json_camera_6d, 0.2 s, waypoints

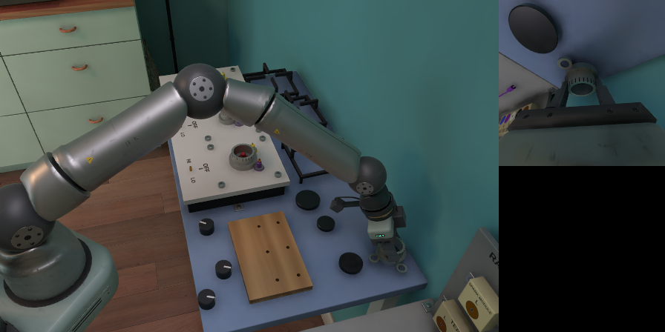R 324 181 986, 42 73 55, 25 -67 70, 49. Base. Camera 854, 0 -72 -69
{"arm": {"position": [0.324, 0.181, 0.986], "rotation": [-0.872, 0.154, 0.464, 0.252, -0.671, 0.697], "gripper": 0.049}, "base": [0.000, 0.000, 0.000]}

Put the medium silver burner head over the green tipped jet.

{"arm": {"position": [0.304, 0.144, 0.990], "rotation": [-0.907, 0.200, 0.371, 0.154, -0.663, 0.733], "gripper": 0.039}, "base": [0.000, 0.000, 0.000]}
